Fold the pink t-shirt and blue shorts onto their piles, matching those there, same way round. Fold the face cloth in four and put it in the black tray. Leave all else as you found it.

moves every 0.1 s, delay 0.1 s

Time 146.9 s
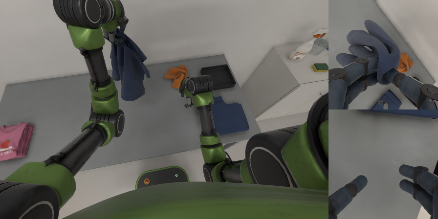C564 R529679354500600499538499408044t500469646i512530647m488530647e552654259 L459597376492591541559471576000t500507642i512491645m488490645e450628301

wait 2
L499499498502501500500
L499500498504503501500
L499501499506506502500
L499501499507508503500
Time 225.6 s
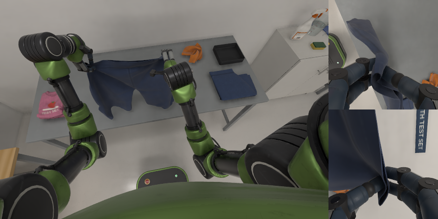C564 R503624379482519597496402519000t500496641i512508645m488507644e544651271 L424624365504597524518475595000t500504641i512492644m488492644e432640282

R500514499e497520506 L500514499e499518506
L501505499
hold
hold
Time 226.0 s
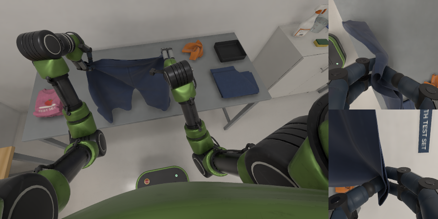C564 R502623379482519597496402519000t500496641i512508645m488507644e544652272 L423622366504597525518475595000t500504641i512492644m488492644e432641283

hold
hold
hold
hold
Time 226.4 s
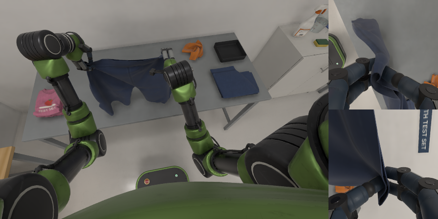C564 R502623379482519597496402519000t500496641i512508645m488507644e544652272 L424622366504597525518475595000t500504641i512492644m488492644e432641283

hold
hold
hold
R500501501 L499501500501500501500
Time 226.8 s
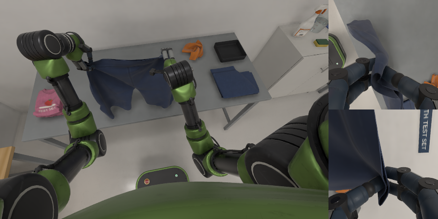C564 R502623379482519597496402519000t500496641i512508645m488507644e544652272 L424623366504597525518475595000t500504641i512492644m488492644e432641283

R499504504499500500500 L498504503501499503500
R498509509497500500500 L497508507502498505500
R496512512496500499500 L496511511502498507500
R496515515496500499500 L496515514502498506500
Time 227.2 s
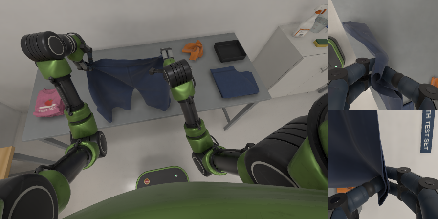C564 R502625381482521596496402521000t500496641i512508645m488507644e543652273 L423625368500597526517474595000t500504641i512492644m488492644e432641283

R496516517496500499500 L496517515
R497518518495500499500 L496518516501499502500
R497518518495500499500 L496518517
R497518518495500499500 L497518517
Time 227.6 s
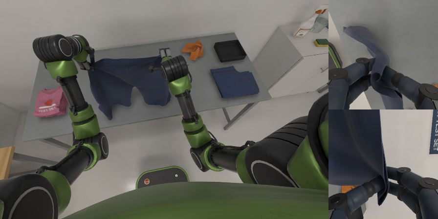C564 R500631388483526595495404526000t500496641i512508645m488507644e542651277 L421631373496596527517474595000t500504641i512492645m488492644e434642281

R497518518495500499500 L497518517
R497518518495500499500 L498518517
R497518518495500499500 L497518517500500501500
R497518518496500500500 L497518517
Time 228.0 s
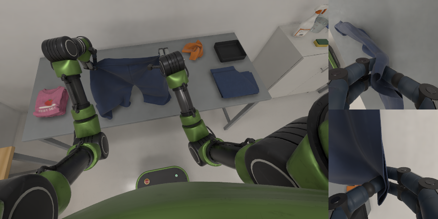C564 R499638394483532593494405532000t500496641i512508645m488507644e540649282 L420637380496596527517474595000t500504641i512492645m488492644e434642282

R497518517496500500500 L497518517
R498519517496500499500 L497519517500500500500
R497518517495500499500 L497519517499500500500
R497519518495500499500 L497519518
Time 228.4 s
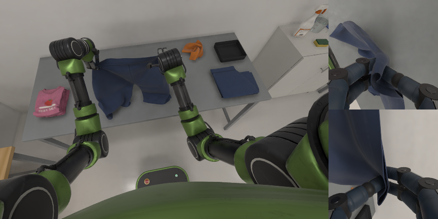C564 R498645401483537591493407536000t500496641i512508645m488507644e539648286 L418644386495596526517475595000t500504641i512492645m488492644e434641283

R497519518495500499500 L497518518499500500500
R498519518496500499500 L497519518499500500500
R498519517496500499500 L497519517499500500500
R497519517496500500500 L497519517498500500500
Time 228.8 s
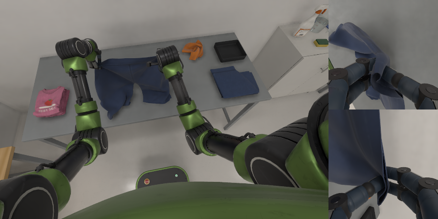C564 R497652407484542589492409541000t500496641i512508645m488507644e537646291 L417651392495597524517477596000t500504641i512492645m488492644e433639285

R497519517496500500500 L497519517498500499500
R497519517496500500500 L497519518498500499500
R498519517496500499500 L497519518498500499500
R498519517496499499500 L497520518497500500500
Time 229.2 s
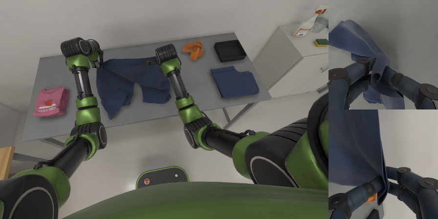C564 R495659414484547587492412546000t500496641i512508645m488507644e535643296 L416658399497598521517480596000t500504641i512492645m488492644e433637289

R497519517496499499500 L497519518496500500500
R498518515496500499500 L497518517496500500500
R498516514497500499500 L498516515496500500500
R498513510497500500500 L498513511
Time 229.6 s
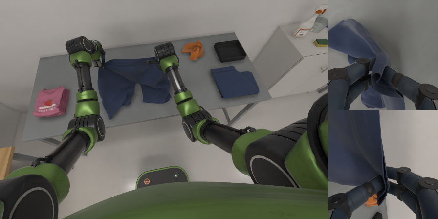C564 R494666420485551585491414550000t500496641i512508645m488507644e534640302 L415665405497599516517484597000t500504641i512492645m488492644e432632295

R499509507498500500500 L499510508498500500500
R500505503 L499505504
hold
hold
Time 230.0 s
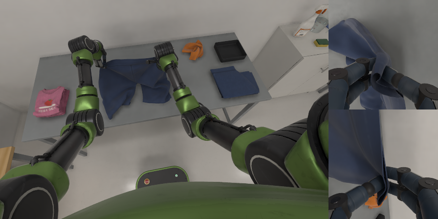C564 R494669422485553584491415552000t500496641i512508645m488507644e533638305 L414669408497599514517487598000t500504641i512492645m488492644e431629299

hold
hold
R500499499
hold
hold
L500498499
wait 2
L500499498
R501499498 L500499497
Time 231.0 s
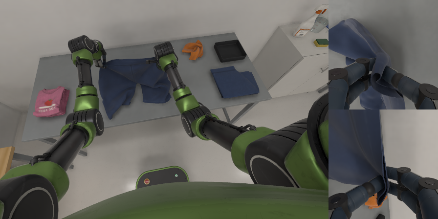C564 R494669423485553584490415552000t500496641i512508645m488507644e533637305 L414669408497599514517487598000t500504641i512492645m488492644e431629299

R501499497 B501500500
R501499496 L501499496 B503500500
R502499495 L501499495 B504500500
R502500495 L502499495 B504500500
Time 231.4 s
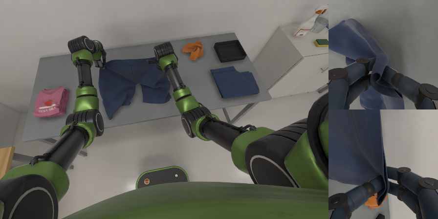C564 R494669422485553584491415552000t500496641i512508645m488507644e533638305 L414669408497599514517487598000t500504641i512492645m488492644e431629299

R502499494 L502499494 B504500500
R502498493 L502498492 B505500500
R502498491 L502499491 B506500500
R502499491 L502498491500500500500 B507500500
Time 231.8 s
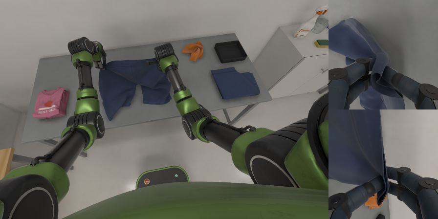C564 R494669420485553584491415552000t500496641i512508645m488507644e533639303 L415669406497599514517487598000t500504641i512492645m488492644e431630297

R502499490 L502499490 B507500500
R502499490 L502499490 B508500500
R503499489 L502499488 B509500500
R503499488 L502498488 B510500500
